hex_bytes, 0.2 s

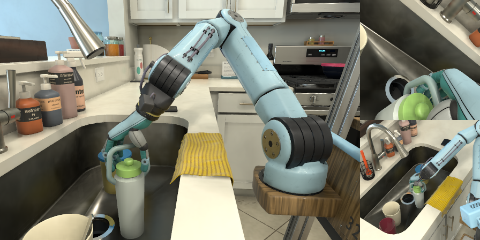R -124 266 560, 5 100 -1, -99 5 15, 62, tips 16 8 124, 21 85 125, 3 85 125, -13 80 122, -28 81 110. Camera 452, 0 26 97, 100 0 0

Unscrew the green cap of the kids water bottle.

8008077F4806830B3A3837FD7E280080081580080681F80080083380080682E7FA
